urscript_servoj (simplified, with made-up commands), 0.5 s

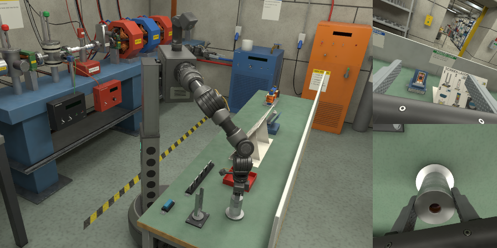R joints 10 93 -62 76 -40 14 104, 217 -753 87, 0 0 -100, 40 92 0, 55. L joints 0 55 42 120 -61 20 -97, 472 418 484, 72 -69 -7, -68 -72 14, 110. Torso joints 852. Base. Camera -287 -1776 1009, 21 88 -44, 98 -21 5
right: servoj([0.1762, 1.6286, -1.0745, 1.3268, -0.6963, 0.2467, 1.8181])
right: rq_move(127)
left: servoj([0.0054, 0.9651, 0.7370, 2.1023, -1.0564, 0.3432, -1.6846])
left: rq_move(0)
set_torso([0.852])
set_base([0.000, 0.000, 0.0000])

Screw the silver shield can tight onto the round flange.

right: servoj([0.1789, 1.6651, -1.0784, 1.3749, -0.6931, 0.2439, 1.8550])
right: rq_move(59)
left: servoj([0.0033, 0.9647, 0.7401, 2.0998, -1.0575, 0.3462, -1.6866])
set_base([0.000, 0.000, -0.0004])
